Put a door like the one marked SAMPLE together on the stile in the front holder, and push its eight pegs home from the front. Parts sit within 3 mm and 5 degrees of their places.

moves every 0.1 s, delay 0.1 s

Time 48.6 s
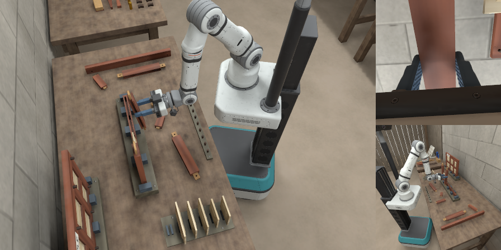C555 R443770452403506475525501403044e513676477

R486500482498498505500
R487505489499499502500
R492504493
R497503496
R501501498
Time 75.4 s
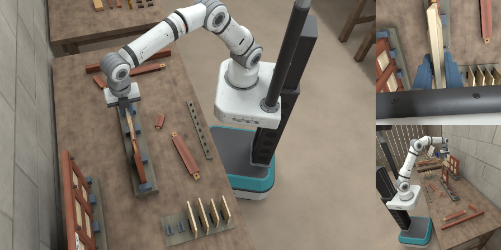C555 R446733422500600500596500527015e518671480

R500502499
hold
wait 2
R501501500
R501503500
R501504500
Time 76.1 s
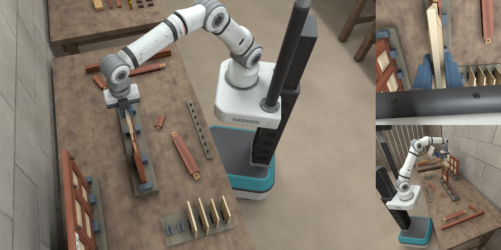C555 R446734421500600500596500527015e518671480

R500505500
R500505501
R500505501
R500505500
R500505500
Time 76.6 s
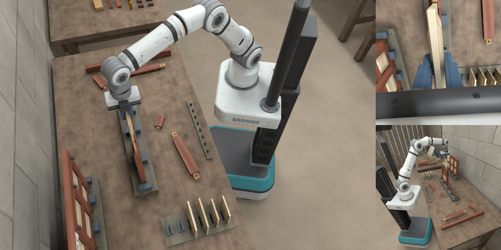C555 R446737421500600500596500527015e518671480

R500506500
R500505500
R501505500
R501505500
R500505500
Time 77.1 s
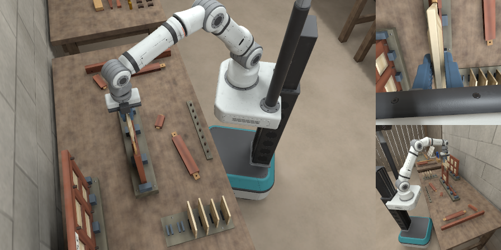C555 R446740421500600500596500527015e517671480

R500505500
R500505500
R500505500
R500504500
R500504500
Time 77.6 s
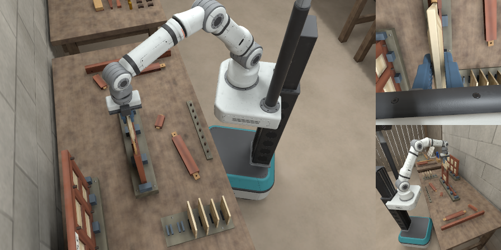C555 R446742421500600500596500527015e517672480

hold
hold
hold
R500505500
R500511500
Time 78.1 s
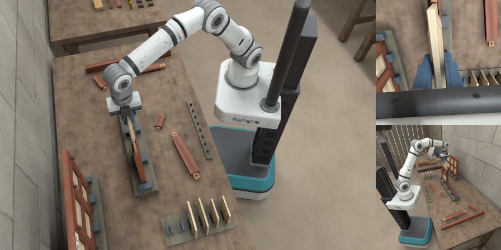C555 R446744421500600500596500527015e517672480

R501522500
R501530501
R500534500
R500533500
R500526500
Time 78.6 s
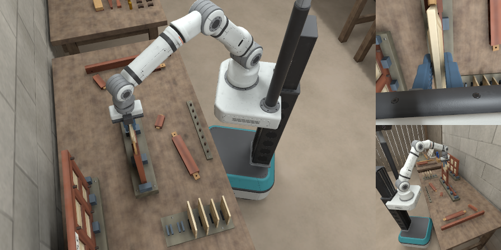C555 R446758421500600500596500527015e515674478

R501517500
R500508500
hold
hold
hold
hold
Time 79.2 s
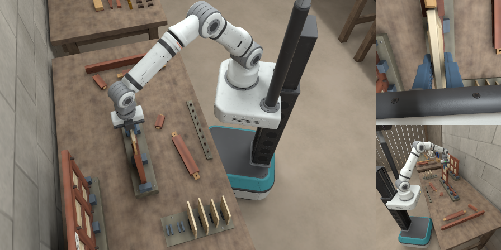C555 R446763421500600500596500527015e514675477

R500501500
R500502500
R501504500
R501505500
R500506500
R500505500
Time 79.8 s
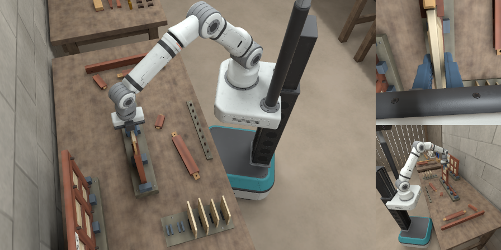C555 R446765421500600500596500527015e514676477

R500505501
R501504500
R500502500
R500500500
hold
hold
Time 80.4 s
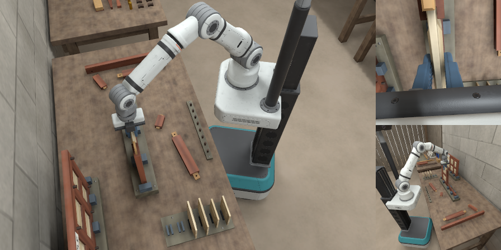C555 R446767421500600500596500527015e513676477

hold
hold
hold
R500500500500500500513
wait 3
R500497500
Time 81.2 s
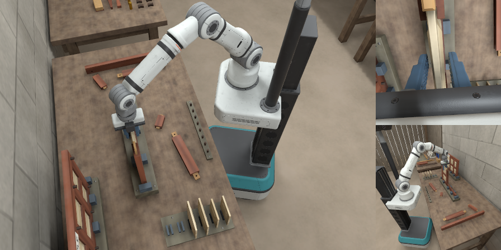C555 R446767421500600500596500527028e513676477

R500491500
R501481499
R504469495499500500500
R510462489497499501500
R519464477494498502500
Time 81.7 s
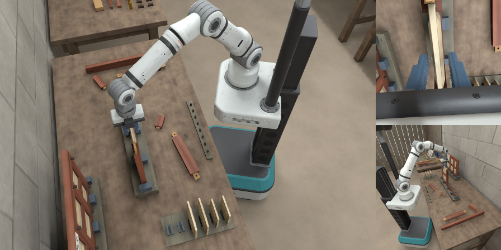C555 R448756419499600498596501527028e517673478

R528473467492497502500
R535489458491497501500
R538506455491497500500
R539522456492498498500
R538534459494499496500
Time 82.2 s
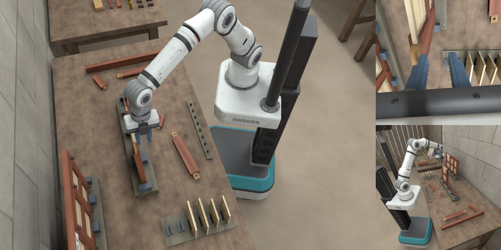C555 R464752400499599484595506531028e525670475

R536541461495500495500
R536543461495500496500
R536544461495500496500
R536544461495501496500
R535544461495501496500
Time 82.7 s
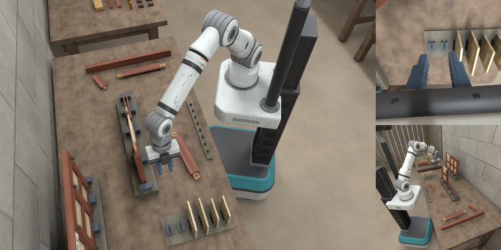C555 R483774380506597476595502530028e526677463

R536543462495502497500
R535542462495502498500
R532540464495502498500
R526535470496502498500
R519527479497501499500
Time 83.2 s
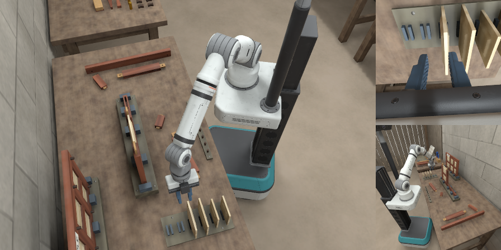C555 R499794361509595469596500527028e529688449

R511516489
R504508495498500500500
hold
R500501500
hold
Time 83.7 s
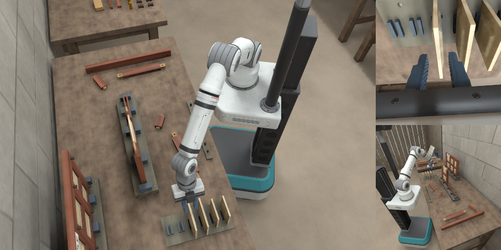C555 R502799358509594466596500527028e530691446

hold
R500506498
R501513496
R502521493
R503525491
R503526491
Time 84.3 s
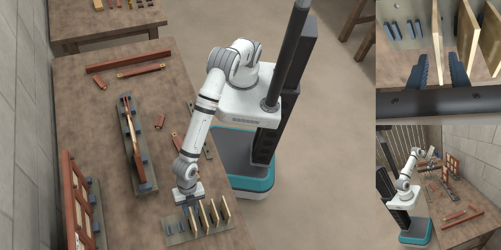C555 R502806356509594466596500527028e529696443

R502522492
R501514495
R501509497
R501504499500500500500
hold
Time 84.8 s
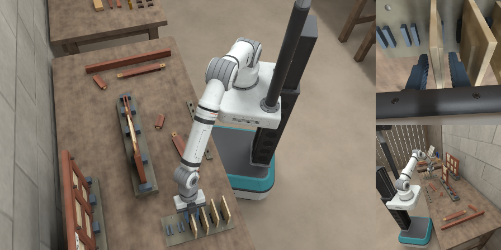C555 R503813353509594466596500527028e528702439

hold
R500499500500500500480
hold
hold
R500500500
hold
